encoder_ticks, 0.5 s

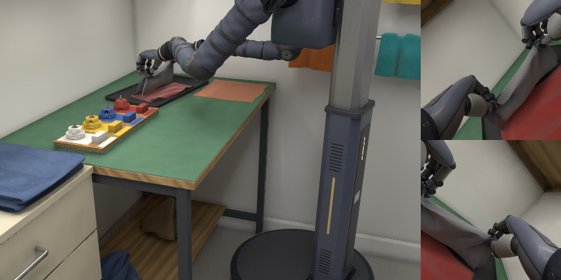R joints 28 12 -21 69 9 -18 7, 739 -169 101, 60 7 -79, 77 21 60, 0, tips 16 52 119, 22 61 126, 3 55 124, -12 51 122, -27 53 110. L joints 39 4 -47 67 -17 -47 48, 709 17 97, 43 5 -90, -89 14 -42, 0, tips 15 -39 126, 22 -52 126, 4 -49 127, -13 -47 122, -28 -49 109. Torso joints 776. Base. Camera -578 1457 596, 52 -76 -38, -83 -56 0
2372,2184,1814,2827,2150,1838,2126,0,16,52,119,22,61,126,3,55,124,-12,51,122,-27,53,110,2497,2091,1509,2808,1858,1508,2600,0,15,-39,126,22,-52,126,4,-49,127,-13,-47,122,-28,-49,109,776,0,0,2048

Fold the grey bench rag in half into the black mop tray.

2453,2182,1791,2778,2182,1805,2120,0,20,77,102,19,34,114,5,45,119,-12,51,122,-27,54,110,2543,2080,1506,2753,1803,1559,2641,0,17,-58,119,20,-41,122,5,-43,123,-13,-47,122,-28,-49,109,777,0,0,2048
